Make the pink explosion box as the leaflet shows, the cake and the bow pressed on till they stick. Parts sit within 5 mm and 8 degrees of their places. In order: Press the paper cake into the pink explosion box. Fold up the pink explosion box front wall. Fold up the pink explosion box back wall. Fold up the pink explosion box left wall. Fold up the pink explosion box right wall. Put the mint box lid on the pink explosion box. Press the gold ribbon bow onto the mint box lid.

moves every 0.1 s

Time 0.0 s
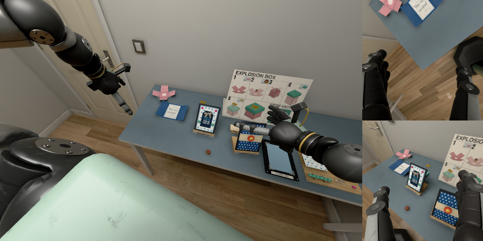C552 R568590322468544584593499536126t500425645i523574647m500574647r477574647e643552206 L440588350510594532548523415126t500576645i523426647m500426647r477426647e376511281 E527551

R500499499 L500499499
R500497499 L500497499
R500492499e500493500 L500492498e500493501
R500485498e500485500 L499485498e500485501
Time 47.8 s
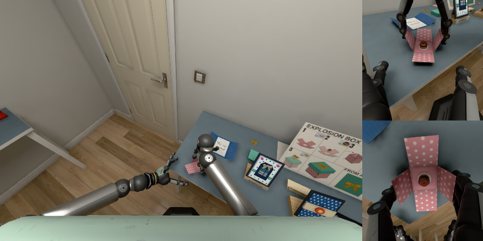C551 R528687324500600500540500408100t500444649i523562649m500562649r477562649e566638245 L500685313584538539539506408126t500576645i523397629m500426647r477398629e388620242 E500550

Rt500505499
Rt500505499i500497500m500496500r500497500
Rt500505499i500496499m500496499r500496499
Rt500503499
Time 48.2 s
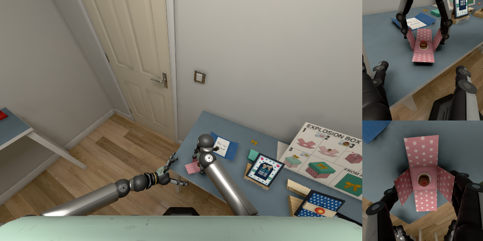C551 R528687324500600500540500408089t500450648i523557649m500557649r477557649e566638245 L500685313584538539539506408126t500576645i523397629m500426647r477398629e388620242 E500550

Rt500501499
Rt500498499i500500499m500500499r500500499
Rt500494498i500502499m500501499r500501499
Rt500507500i500490501m500490501r500490501
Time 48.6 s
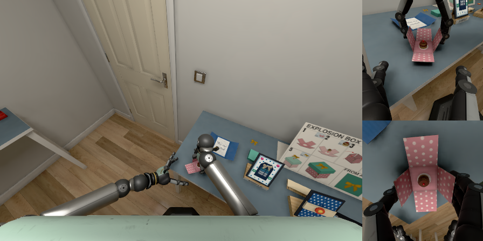C551 R528687324500600500540500408091t500447647i523557648m500556648r477556648e566638245 L500685313584538539539506408126t500576645i523397629m500426647r477398629e388620242 E500550

Rt500514501i500490501m500490501r500490501
Rt500514501i500490501m500490501r500490501
Rt500514500i500490500m500490500r500490500
Rt500514499i500490500m500491500r500491500
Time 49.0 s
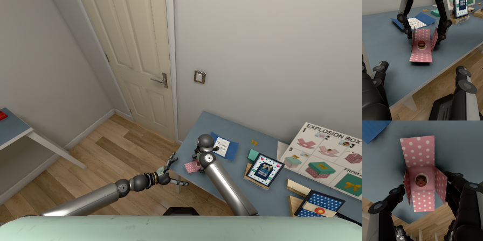C551 R528687324500600500540500408064t500462648i523544649m500544649r477544649e566638245 L500685313584538539539506408126t500576645i523397629m500426647r477398629e388620242 E500550

Rt500514499i500491500m500491500r500491500
Rt500515498i500491500m500491500r500491500
Rt500515497i500491499m500491499r500491499
Rt500515496i500491499m500491499r500491499
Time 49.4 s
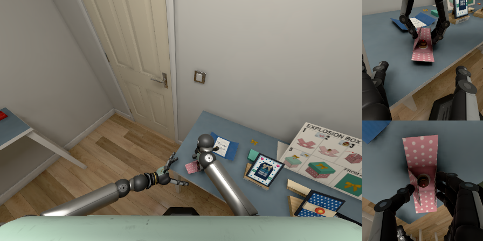C551 R528687324500600500540500408038t500477646i523533649m500533649r477534649e566638245 L500685313584538539539506408126t500576645i523397629m500426647r477398629e388620242 E500550

Rt500515496i500491499m500491499r500491499
Rt500514495i500492499m500492499r500492499
Rt500512496i500492499m500492499r500492499
Rt500503499i500493499m500493499r500493499
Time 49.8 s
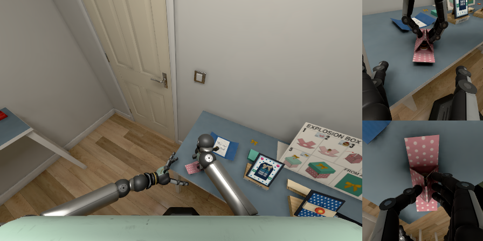C551 R528687324500600500540500408015t500491641i523524648m500524647r477524647e566638245 L500685313584538539539506408126t500576645i523397629m500426647r477398629e388620242 E500550

Rt500494503i500493499m500493499r500493499
Rt500485505i500493499m500494499r500494499
Rt500484505m500495500r500495500
Rt500484504
